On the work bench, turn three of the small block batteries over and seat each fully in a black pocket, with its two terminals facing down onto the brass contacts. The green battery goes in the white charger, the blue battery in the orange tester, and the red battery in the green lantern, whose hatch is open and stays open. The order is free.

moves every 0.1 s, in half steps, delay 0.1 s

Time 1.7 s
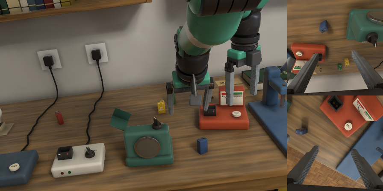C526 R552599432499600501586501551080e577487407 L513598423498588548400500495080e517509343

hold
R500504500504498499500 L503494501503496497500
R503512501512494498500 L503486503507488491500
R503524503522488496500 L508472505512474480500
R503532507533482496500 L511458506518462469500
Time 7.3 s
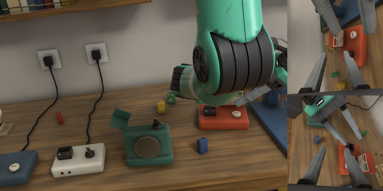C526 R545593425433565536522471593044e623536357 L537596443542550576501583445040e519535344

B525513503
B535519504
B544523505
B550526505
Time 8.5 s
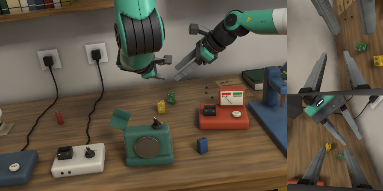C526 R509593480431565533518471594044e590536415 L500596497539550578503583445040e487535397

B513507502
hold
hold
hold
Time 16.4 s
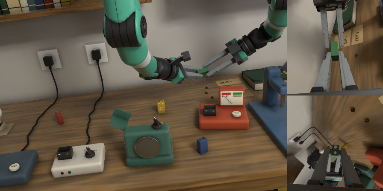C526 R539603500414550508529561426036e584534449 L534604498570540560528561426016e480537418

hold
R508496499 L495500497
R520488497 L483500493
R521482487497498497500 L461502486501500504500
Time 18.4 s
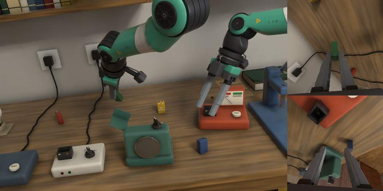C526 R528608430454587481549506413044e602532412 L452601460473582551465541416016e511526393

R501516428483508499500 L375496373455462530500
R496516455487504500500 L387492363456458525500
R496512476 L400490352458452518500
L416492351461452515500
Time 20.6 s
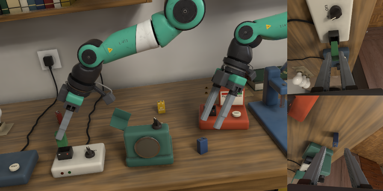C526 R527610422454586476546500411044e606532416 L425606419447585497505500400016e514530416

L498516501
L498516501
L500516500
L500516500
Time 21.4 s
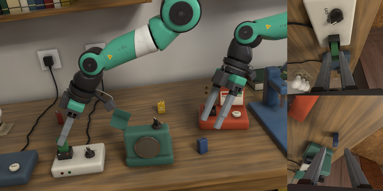C526 R527610422454586476546500411044e606532416 L425611419447585497505500400016e512531416

hold
hold
L500502500
hold
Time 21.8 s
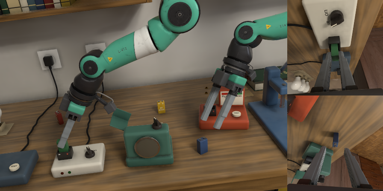C526 R527610422454586476546500411044e606532416 L425612419447585497505500400016e511531416

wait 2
L500504500
L500510500
L500514500
L500518500
L500518500
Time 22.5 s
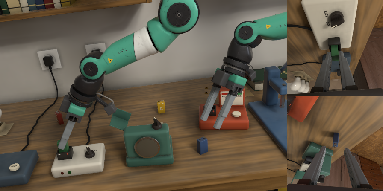C526 R527610422454586476546500411044e606532416 L424613419447585497505500400016e510531416

L502522499
hold
L502520499
L502518499
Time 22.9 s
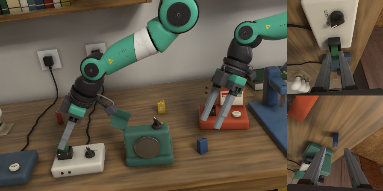C526 R527610422454586476546500411044e606532416 L424613419446584497505500400016e511531416

hold
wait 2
R492520494 L502510499
R482540489 L502504499499500498516
R473554484
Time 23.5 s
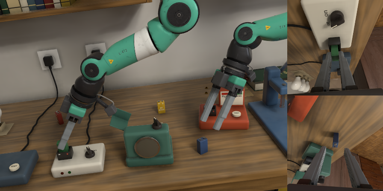C526 R526613422454586476546500411044e605532418 L424613419446584497505500400016e511531416

R472556484
R474548485
R479538488499500498460 L498498501
R487526492499500498460
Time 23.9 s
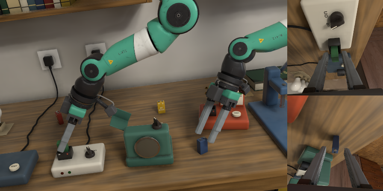C526 R522621419454586476547500411044e600535423 L424613419447585497505500400032e510531416

R492514496500500500460
R497506499500498500460
hold
R500502500500500500500
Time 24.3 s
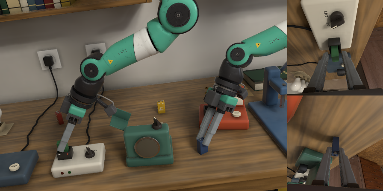C526 R521623419455586476547500412016e598535424 L424613419447585497505500400032e510531416

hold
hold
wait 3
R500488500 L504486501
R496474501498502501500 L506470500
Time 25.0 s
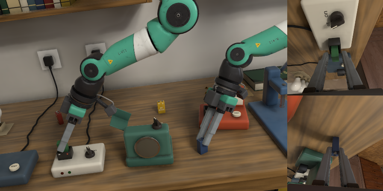C526 R521622419455586476547500412016e598535424 L424613419447585497505500400032e511531416

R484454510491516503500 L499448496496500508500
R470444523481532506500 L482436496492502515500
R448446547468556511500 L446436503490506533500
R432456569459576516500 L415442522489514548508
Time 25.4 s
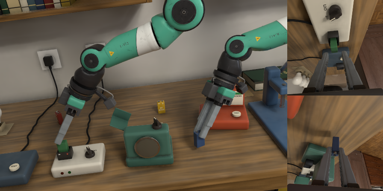C526 R516614423447581476529491405017e600534421 L421603418439579495504496400032e514530414

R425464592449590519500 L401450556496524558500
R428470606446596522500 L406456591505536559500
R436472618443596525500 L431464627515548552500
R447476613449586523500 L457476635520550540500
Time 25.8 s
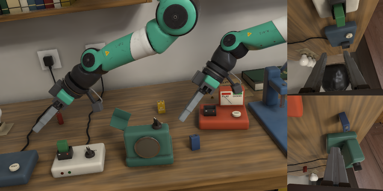C526 R506610437430570484489467406000e593536419 L407597429420559506490496401040e509531410

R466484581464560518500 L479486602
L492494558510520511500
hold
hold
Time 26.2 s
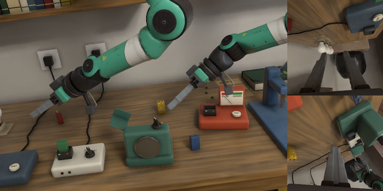C526 R502608447422562492469451418000e590536419 L405595441416550522475501403040e505533409

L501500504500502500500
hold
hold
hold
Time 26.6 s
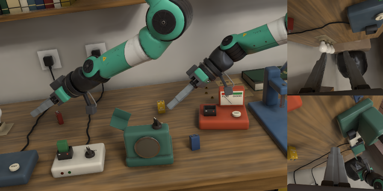C526 R502608447422562493469451418000e590536419 L405595442416550523474501403040e505533409

hold
R506500487505492496500 L499500517505504503500
R513498475512480492500 L499498534512510504500
R523498456525466485500 L498494562522518509500
R535498442533452478500 L497486585532526513500
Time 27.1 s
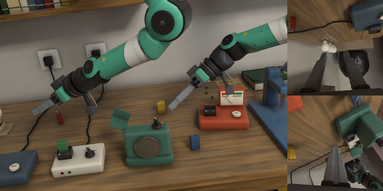C526 R504607442426567489476459412000e592536419 L404595448416545531468506405040e504533409

R559498425544438473500 L502478607542534513500
R583500420551430470540 L511474621550540511500
R597502425552428474540 L529478630553548501500
R598504440549434477540 L548488631551554489500
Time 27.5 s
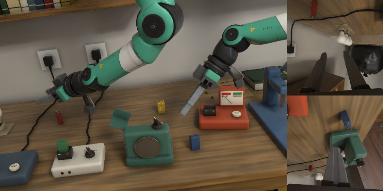C526 R514607432440579485502483402000e601534417 L405591463422531554452524416040e498535411

R575512458539448485540 L567502625547558476500
R546520472527464491540 L581514616539560466500
R522518484515478495538 L594522604531562454500
L602528590525562447500
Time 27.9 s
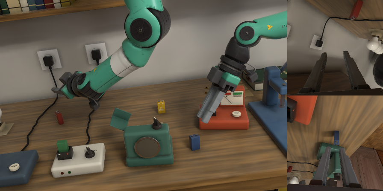C526 R524610426449585486525499403035e608532419 L416592482446525581435549442040e491536415

L611532573516562440500
L616532558508562436500
L620530542501562434500
L620526530496560432500
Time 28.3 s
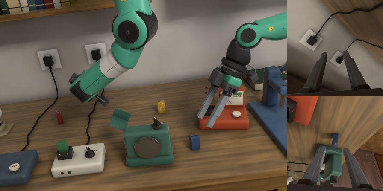C526 R524610426450586486527500404044e608532420 L435597493489530595442576469040e484537417

L621518514490560432500
L620508504485560431500
L618498492482560432500
L613488485477558432500
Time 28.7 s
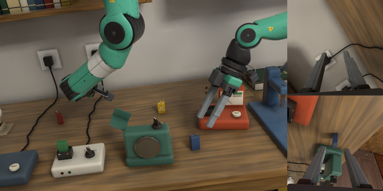C526 R524610426450586486527500404044e608532420 L452598494525533591462590478040e476537420

L610474476473558433500
L604464470472558436500
L592458467472556442500
L579456465472550448500
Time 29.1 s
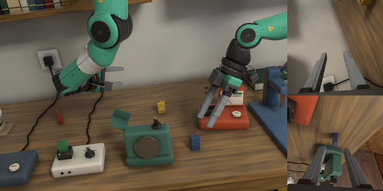C526 R524610426450586486527500404044e608532420 L468594491561529574487595473040e469536424

L561460469476542460500
L544468475482532470500
L527480485487520481500
hold
